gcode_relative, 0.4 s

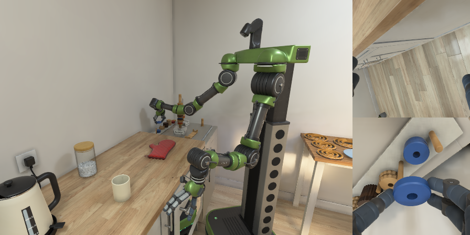R 551 -681 968, 10 -39 -91, 97 25 0, 37, tips 0 -27 145, 12 28 147, -12 27 146. L 583 463 936, 61 29 -74, -66 -32 -68, 126, tips 0 75 145, 12 -74 147, -12 -74 147. Base. Camera 703 1064 1513, -17 -94 -28, -98 18 -1

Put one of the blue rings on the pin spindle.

T1 G91 G1 X-45.5 Y-33.9 Z77.5 A0.6 B0.4 C11.0 S22.6
